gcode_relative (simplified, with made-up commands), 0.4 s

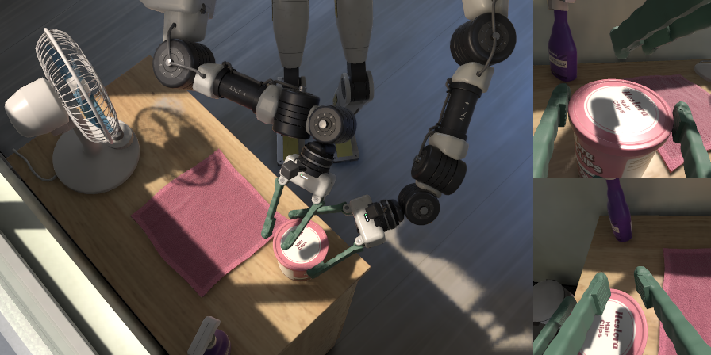R 763 -185 172, 64 -47 -61, -60 -80 0, 30. L 759 -132 109, 20 -96 -19, -98 -21 0, 117. Camera 1212 -197 1379, -43 0 -90, 7 100 -3

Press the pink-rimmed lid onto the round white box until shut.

T1 G91 G1 X2.4 Y-22.3 Z9.3 A-0.6 B-0.5 C-1.7 S29.6
T2 G91 G1 X0.5 Y-0.4 Z10.3 A0.0 B0.0 C0.0 S108.0
